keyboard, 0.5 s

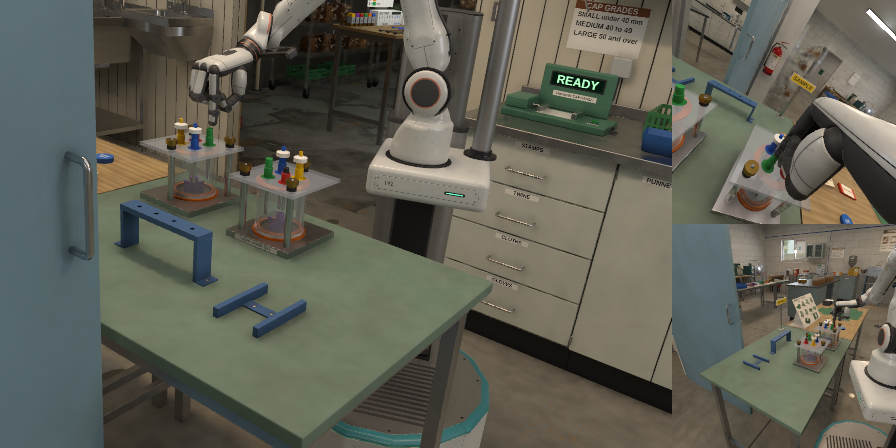R -257 403 1607, -14 94 -30, -63 -32 -71, 0, tips 30 62 114, 25 65 176, 9 62 106, -14 57 94, -31 55 85. Base. Camera 611, 4 37 93, 99 -11 0

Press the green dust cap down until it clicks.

> r8
